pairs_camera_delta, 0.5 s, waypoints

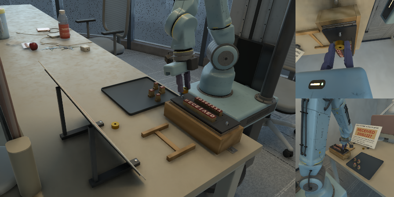R 129 -41 800, 14 94 31, 75 -30 59, 24. Camera 1211, 5 -87 -49

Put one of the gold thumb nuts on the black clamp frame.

position x=-3 y=+6 z=+10 grip=-8
